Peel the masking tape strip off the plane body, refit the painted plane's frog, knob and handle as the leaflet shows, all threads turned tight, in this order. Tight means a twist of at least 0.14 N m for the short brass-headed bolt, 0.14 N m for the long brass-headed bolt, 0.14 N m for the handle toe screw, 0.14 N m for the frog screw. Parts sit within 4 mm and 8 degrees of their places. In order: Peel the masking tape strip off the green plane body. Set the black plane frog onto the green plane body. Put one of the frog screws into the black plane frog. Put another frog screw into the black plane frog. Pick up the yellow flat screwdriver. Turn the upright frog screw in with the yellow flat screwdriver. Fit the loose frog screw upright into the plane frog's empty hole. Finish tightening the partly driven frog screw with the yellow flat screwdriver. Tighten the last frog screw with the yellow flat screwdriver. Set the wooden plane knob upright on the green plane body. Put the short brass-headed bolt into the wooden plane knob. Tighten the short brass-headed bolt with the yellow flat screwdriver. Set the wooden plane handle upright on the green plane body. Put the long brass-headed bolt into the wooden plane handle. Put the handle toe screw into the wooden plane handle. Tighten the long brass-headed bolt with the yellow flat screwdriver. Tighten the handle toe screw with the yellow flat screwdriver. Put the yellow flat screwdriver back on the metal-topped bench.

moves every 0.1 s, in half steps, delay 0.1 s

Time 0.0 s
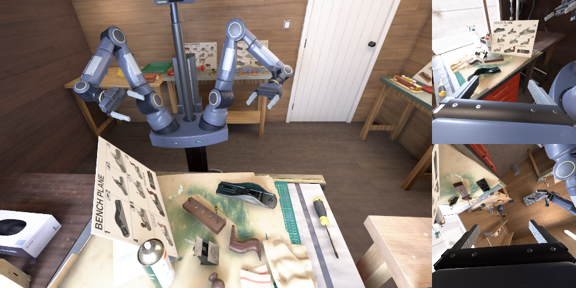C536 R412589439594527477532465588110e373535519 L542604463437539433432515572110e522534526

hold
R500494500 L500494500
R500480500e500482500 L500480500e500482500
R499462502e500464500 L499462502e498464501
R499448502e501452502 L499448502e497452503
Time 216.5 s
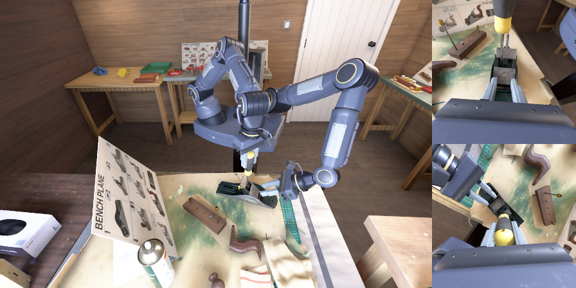C536 R522620382498600503422500438032e509543455 L537653379423557528534500594031e602554402

R497498503500382500500
R497498505500386500500e476490497
R499498502499382498500
R499498502499382498500
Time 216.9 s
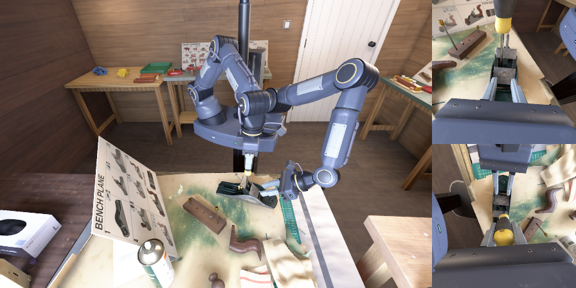C536 R522620382497600500494500400032e504540454 L537653379423557528534500594031e602554402

R496498501500384500500e471494494
R499496502500384500500
R499498502500386500500
R499498502499384498500
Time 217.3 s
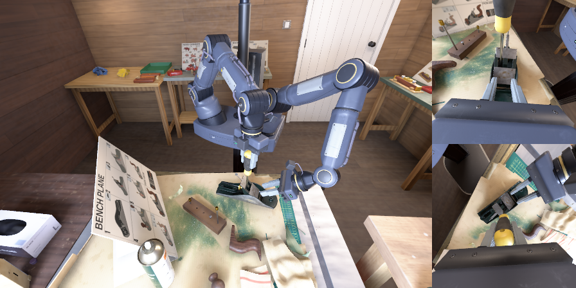C536 R522620381498600499569501428032e498539453 L537653379423557528534500594031e602554402

R498498501499390498500e470498490
R497502503498430501500
R497506505498472501500
hold
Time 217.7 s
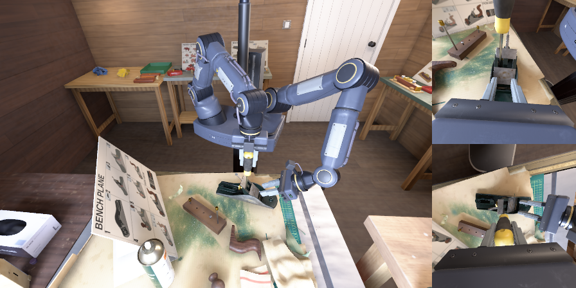C536 R521621381499600497598500482032e492538452 L537653379423557528534500594031e602554402

hold
hold
R497504505502548499500
R497504505502594499500
R498504507500618500500
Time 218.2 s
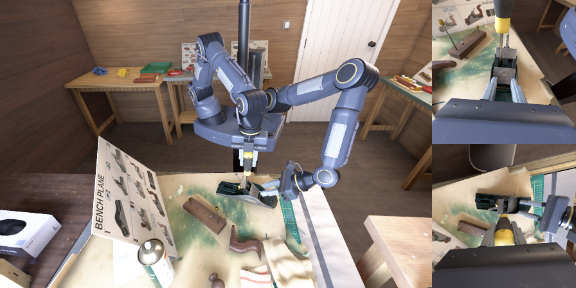C536 R521621381500600497596499473032e492537452 L537653379423557528534500594031e602554402

R500504508501618502500e542510508
R500504506502620501500e543514506
R500504506502622501500
R500504506502622499500
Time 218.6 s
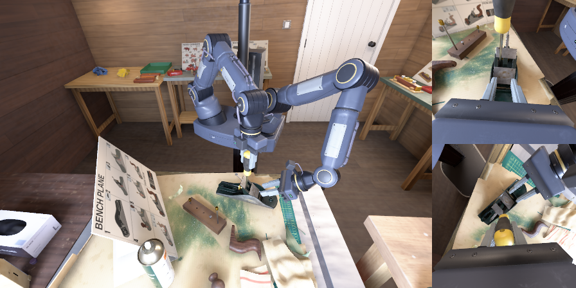C536 R521621381498600498546499411032e499538454 L537653379423557528534500594031e602554402

R500504506502620499500
R500504506502620499500e536518502
R502504506502620499500
R502504506501620502500
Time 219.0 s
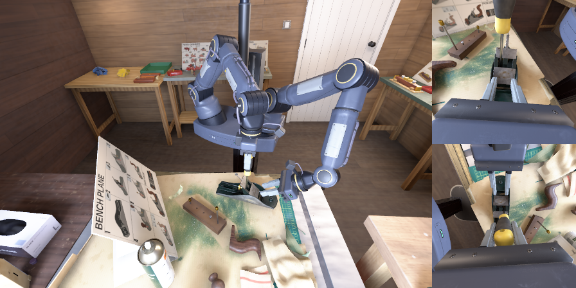C536 R521621382498600501465500406032e505540455 L537653379423558528534500594031e602554402

R501504504500620500500
R501504502500620500500e529518500
R501504502500620500500
R501504502501618502500
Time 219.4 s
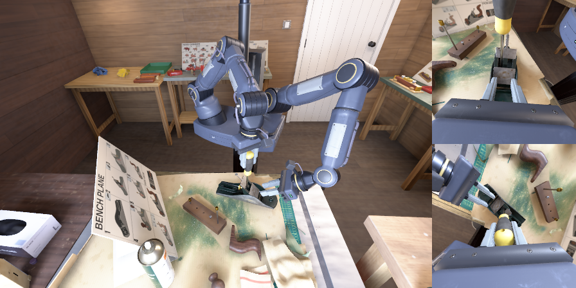C536 R522621382500600503407500463032e511543456 L537653379423557528534500594031e602554402

R499504502500618500500e528518502
R499504502500622500500
R499504502501620502500
R498504501501622502500
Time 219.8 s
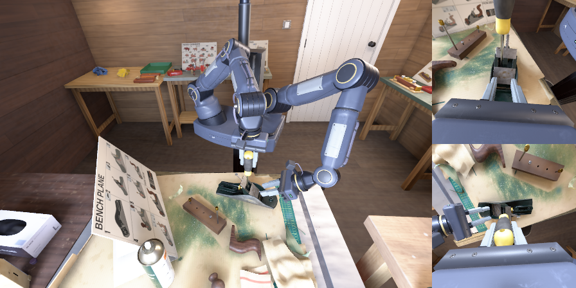C536 R522621382502600503410501543032e515546457 L537653379423557528534500594031e602554402

R498504501501618502500e531520505
R499504502501620502500
R499504502499620502500
R497504503501620502500
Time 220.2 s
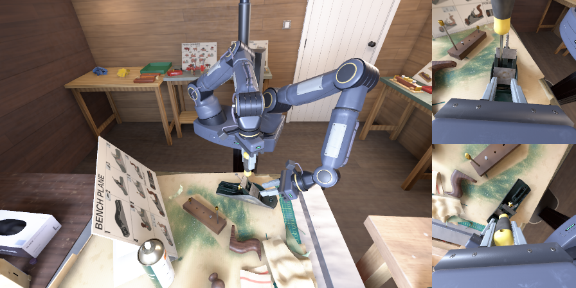C536 R522621381504600501472500596032e520548458 L537653379423557528534500594031e602554402

R497504503501620502500e531526505
R497504503501618502500
R497504503501612502500
R497504503501574502500
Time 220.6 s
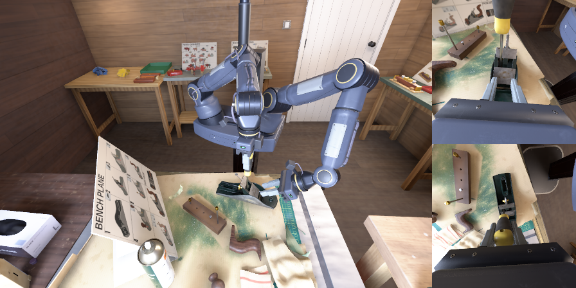C536 R522621381504600499551499586032e525552460 L537653379423557528534500594031e602554402

R497504503499532502500
hold
hold
R497500503
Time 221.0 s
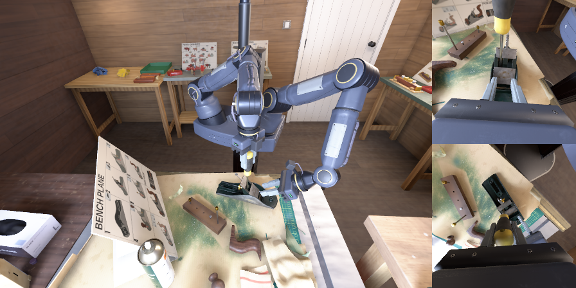C536 R522621381503600498576499565032e527553460 L537653379423557528534500594031e602554402

R497496503501508504500
R498496501501544504500e513520496
R498496501502576506500
R502498501501568504500
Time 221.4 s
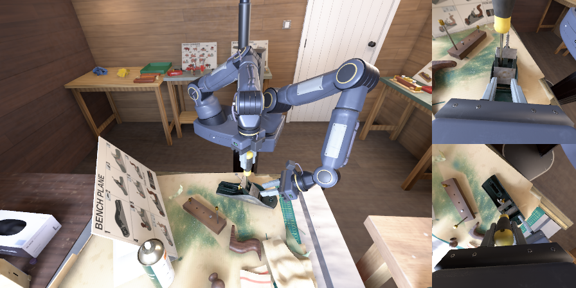C536 R521621381502600498583500556032e528554460 L537653379423557528534500594031e602554402

R501498502501540502500
R499498502501524502500
R499498502501520502500
R499498502501518502500
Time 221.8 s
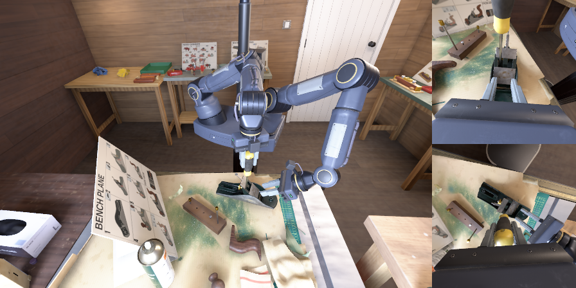C536 R522621381499600499597501523032e529557460 L537653379423557528534500594031e602554402

R499498502501520502500
R499498502501520502500e505514496
R499498502501520502500e513528496
R494500502501522502500e526556490
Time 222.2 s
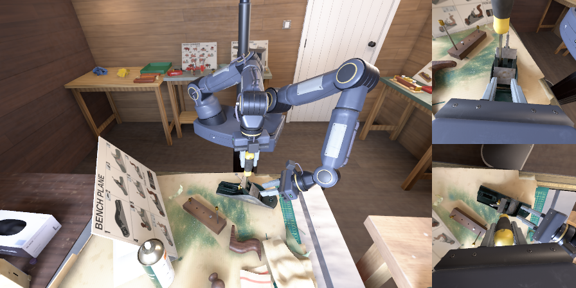C536 R522621380499600499600502509032e530558459 L537653379423557528534500594031e602554402

R494500502501522502500e539602482
R499498502501516502500e536636473
R503498503e521610479
R503500503499500504500
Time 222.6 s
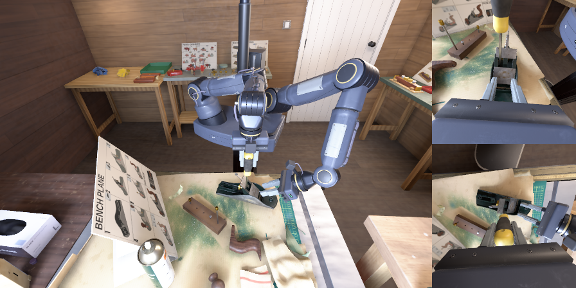C536 R521620380499600500600501494032e536576456 L537653379423557528534500594031e602554402

hold
hold
hold
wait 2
Re498514494
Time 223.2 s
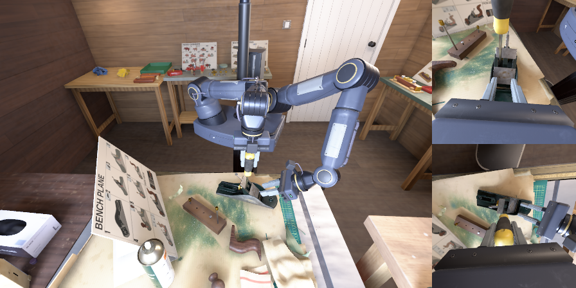C536 R522621380497600499600503494032e537582455 L537653379423557528534500594031e602554402

Re497526490
Re498530492
R499498504
R499496504500498500500
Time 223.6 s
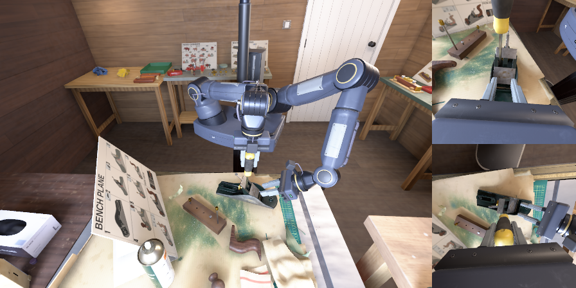C536 R522621380497600499600503494032e537586454 L537653379423557528534500594031e602554402

R500496506500464500500e503468512
R500496508500422500500e505436525
R501496510498394501500e503420530
R501496510499390502500e497434526
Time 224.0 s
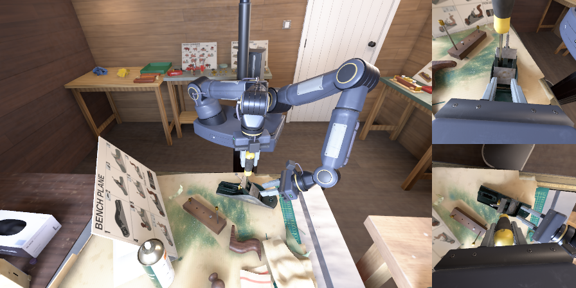C536 R522620381498600499598502520032e538580457 L537653379423557528534500594031e602554402

R501498510499386502500e497456520
R497498509498388501500e499476511
R495498510499388498500e498482507
R494496508498388501500e495482504
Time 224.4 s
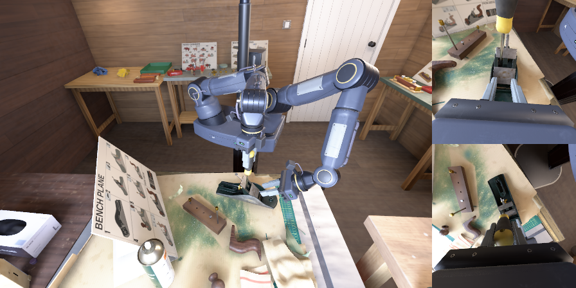C536 R522620382499600496554504584032e538570461 L537653379423557528534500594031e602554402

R493496506498388501500e492482500
R491498505500388500500e487480498
R490498503500388500500e483480492
R490498503498388501500e483482491
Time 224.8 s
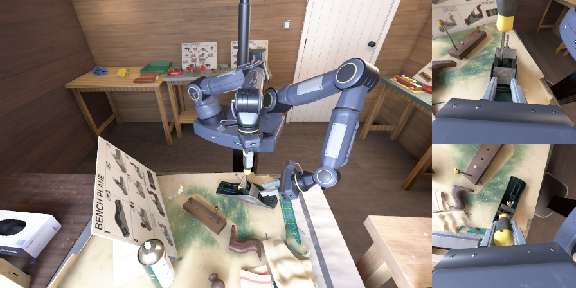C536 R521620383504600496477504597032e536566462 L537653379423557528534500594031e602554402

R490498501498388501500e482484489
R489498497500386500500e476484484
R490498495500386500500e475486480
R492498494498388501500e478490482
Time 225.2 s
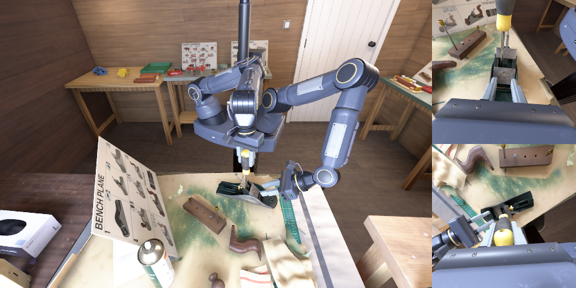C536 R520620383507600500414506551032e532562459 L537653379423557528534500594031e602554402

R494498495498386501500e478492482
R498498494501388502500
R500498492501388502500e480500481
R500498492500386500500e484506482
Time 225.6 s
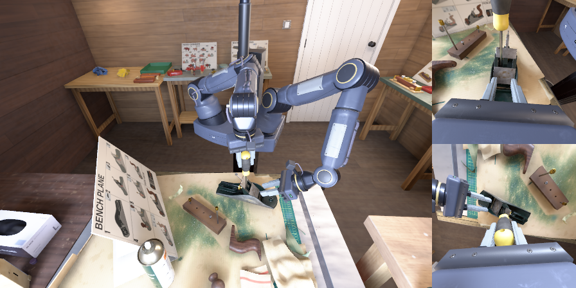C536 R519620381506600505404507474032e527559456 L537653379423557528534500594031e602554402

R503500495500386500500
R507502496501390502500
R506500498501426502500
R501500502500466500500
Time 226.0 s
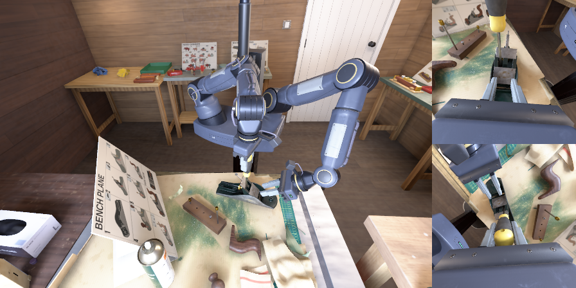C536 R520621379500600509452508413032e524559453 L537653379423557528534500594031e602554402

hold
R499498504
hold
hold
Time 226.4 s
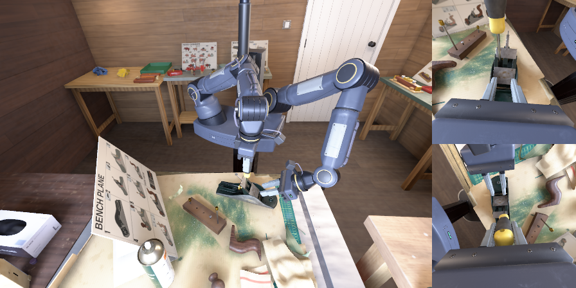C536 R521621379499600508465508406032e524559453 L537653379423557528534500594031e602554402

hold
hold
R501500504
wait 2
R501500502500502500500
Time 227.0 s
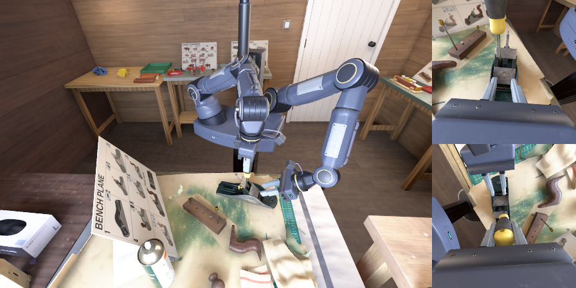C536 R521621379499600509465508407032e524559453 L537653379423557528534500594031e602554402

R501502502500504500500
R502500501500504500500
R502500501500504500500
R502500501499506498500
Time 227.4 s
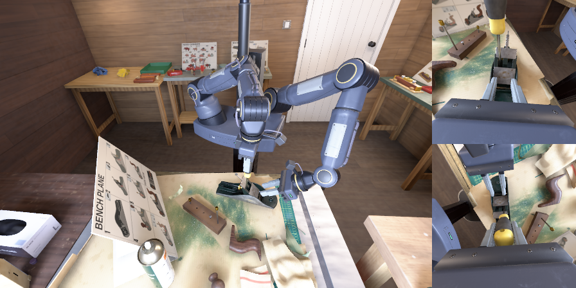C536 R521621379498600509463508407032e524560452 L537653379423557528534500594031e602554402

R502500501499506498500
R504500501498506499500
R504500501498504499500
R504500501499504498500
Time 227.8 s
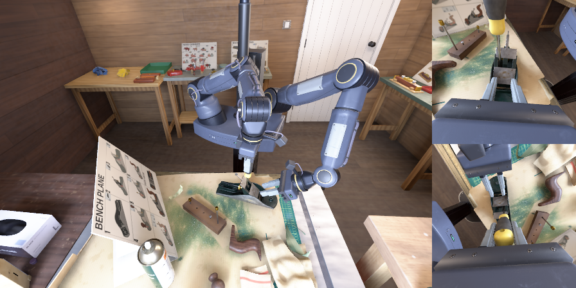C536 R522621378498600509460508409032e524560452 L537653379423557528534500594031e602554402

R504500501499510498500
R502500501498522499500
R501498504498532499500
R501498502498536501500
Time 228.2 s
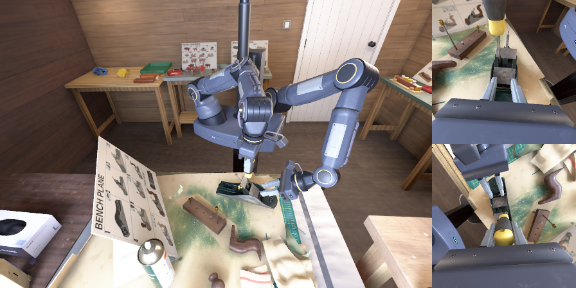C536 R522621378497600509452507412032e524561451 L537653379423557528534500594031e602554402

R501500502500536500500
R499498502501536502500
R497498505498532501500
R499498504498518501500
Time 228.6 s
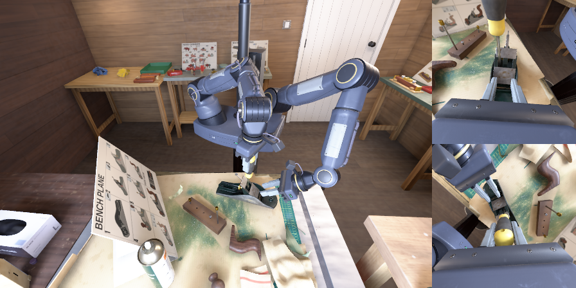C536 R522621378499600510432506427032e524561451 L537653379423557528534500594031e602554402

hold
hold
hold
R499496502
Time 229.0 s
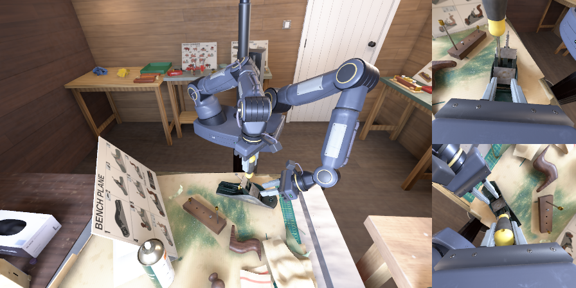C536 R522621378499600509426506433032e524561452 L537653379423557528534500594031e602554402

R497494503500494500500
R492494507499466498500
R488496508498436494500
R490500507500420492500e492488502
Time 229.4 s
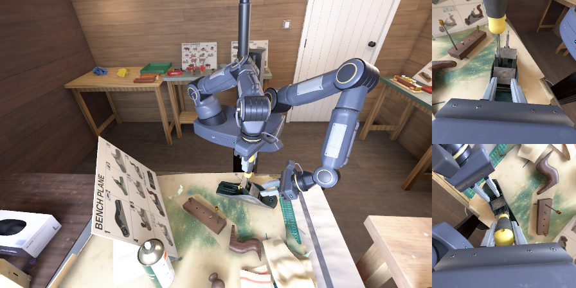C536 R521620379499600509438506422032e524560452 L537653379423557528534500594031e602554402

R495502504500422494500e493494498
R497500503501450498500
R497498503500478500500
hold
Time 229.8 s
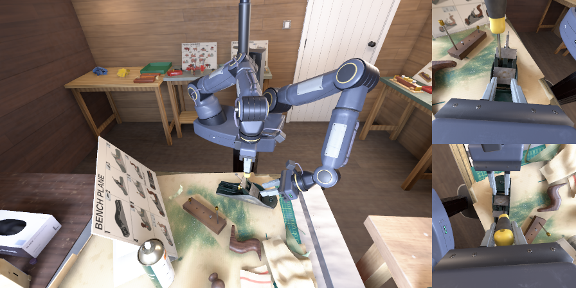C536 R521621379500600509478508403032e522557452 L537653379423557528534500594031e602554402

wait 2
R497500503
hold
R497502503
R497502503
R499502502501502502500
R499500502501504502500
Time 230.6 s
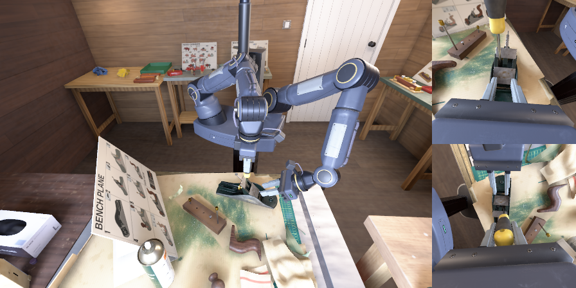C536 R520621379500600509478508403032e522557452 L537653379423557528534500594031e602554402

R501500502501504502500
R501500502499504502500
R503500503499504502500
R502500501499506502500
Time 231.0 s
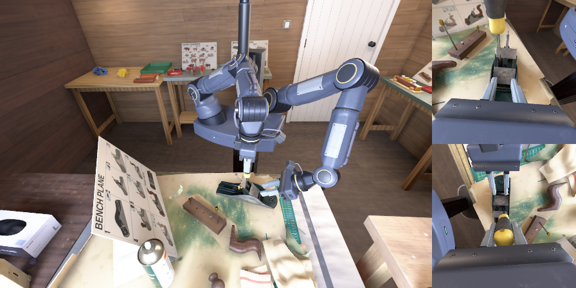C536 R521621379499600509475508404032e522558452 L537653379423557528534500594031e602554402

R502500501500506500500
R502500501500506500500
R502500501
R504500501498506501500
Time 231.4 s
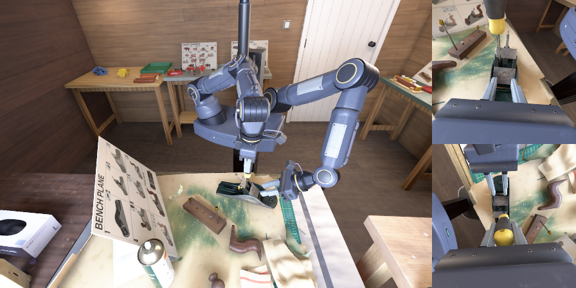C536 R521621378498600509471509405032e522558452 L537653379423557528534500594031e602554402

R502500501498518501500
R501498502498530501500
R501498502498536501500
R499498502498536501500
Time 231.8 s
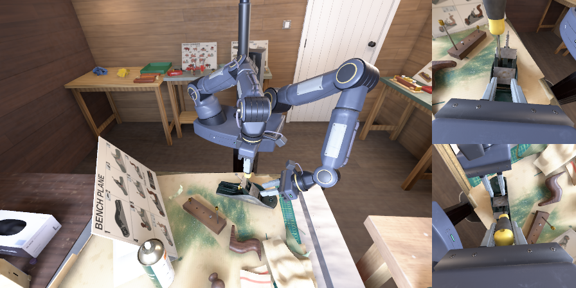C536 R521621378498600510457508410032e522559451 L537653379423557528534500594031e602554402

R499500502499536502500
R499500504501536502500
R499498502501538502500
R499498504501536502500
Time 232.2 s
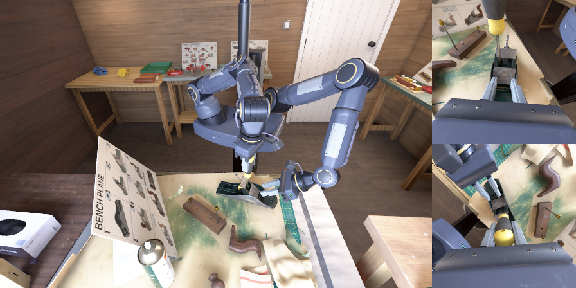C536 R521621378499600510435507424032e523559451 L537653379423557528534500594031e602554402

R499498504501522502500
hold
hold
R499496502
R499494502500492500500
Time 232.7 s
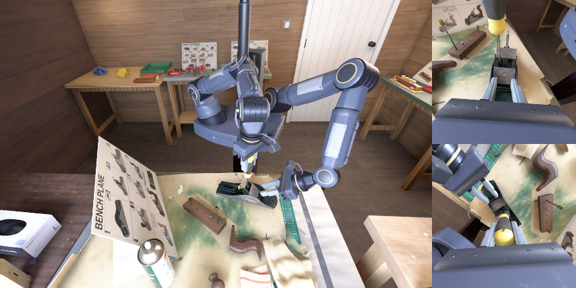C536 R521621378500599510426507433032e523559451 L537653379423557528534500594031e602554402

R499496502499458496500
R497500505496428493500
R497500505496444495500
R499498504499476498500
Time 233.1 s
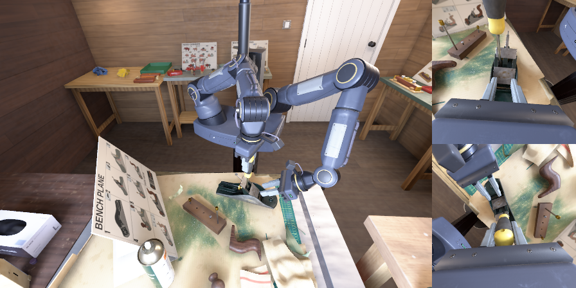C536 R521621378500600509446508416032e522557452 L537653379423557528534500594031e602554402

R499498502500496500500
R499498502
hold
hold
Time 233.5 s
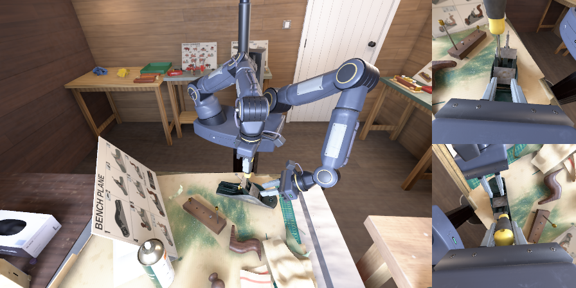C536 R521621379500600509455508411032e521557452 L537653379423557528534500594031e602554402

R499498504
R499500504
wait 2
R501502502500502500500
R502502501500504500500
R502500501500504500500
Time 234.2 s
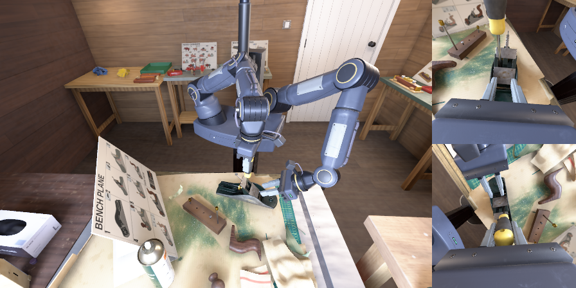C536 R521621379499600509454507411032e522557452 L537653379423557528534500594031e602554402

R502500501500504500500
R502500501499506498500
R502500501499506498500
R504500501499506498500
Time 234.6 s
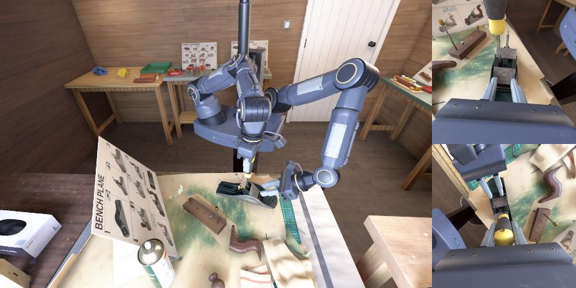C536 R522621378499600509451507413032e522557452 L537653379423557528534500594031e602554402

hold
R504500501498504499500
R502500501498508499500
R502500501498518499500
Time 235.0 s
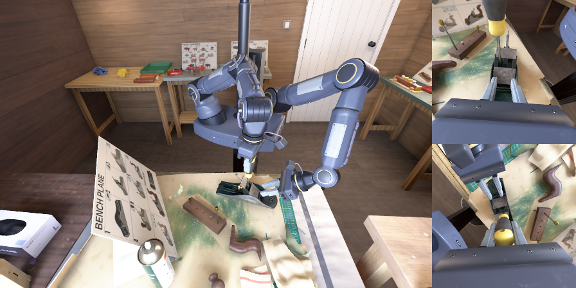C536 R522621378498600509448507415032e522558451 L537653379423557528534500594031e602554402

R501498502499528498500
R501498502499536498500
R501500504498538501500
R501500504498538501500
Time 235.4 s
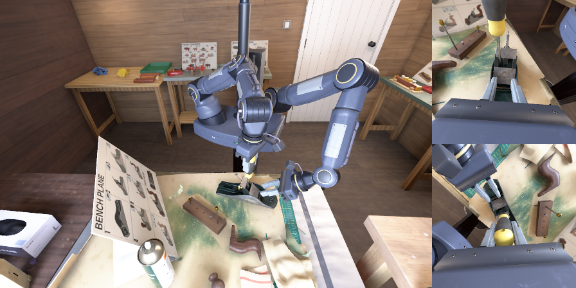C536 R522621378499600510433506426032e522558451 L537653379423557528534500594031e602554402

R499500504500536500500
R499500502499524498500
hold
hold
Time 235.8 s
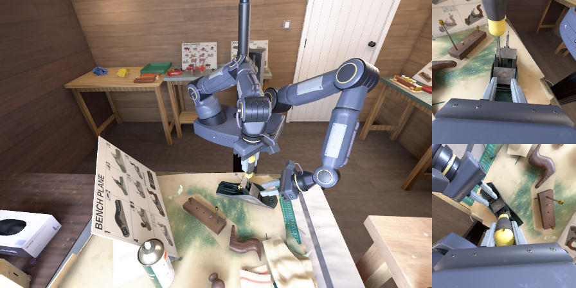C536 R522621378500600509419505442032e522558451 L537653379423557528534500594031e602554402

R499494502500492500500
R499488504499486498500
R500476506498490499500
R500464513494500500500
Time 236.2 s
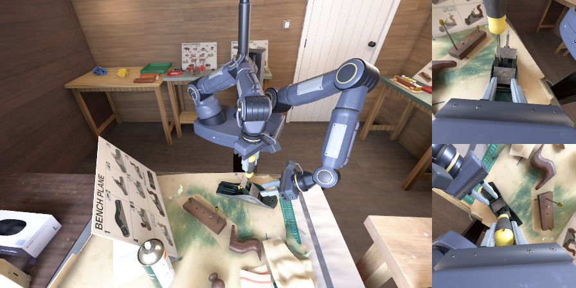C536 R522620378500600509422506437032e522558451 L537653379423557528534500594031e602554402

R503456516490506501500
R503450516490512501500
R503454512492532502500
R502458508496556501500e507498508
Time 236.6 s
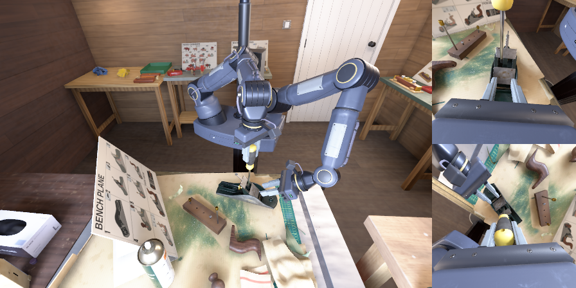C536 R523611381500600503418501442032e523552457 L537653379423557528534500594031e602554402

R506462505498574501500e506506500
R504464501500578500500e500506494
R502476501500552500500
hold
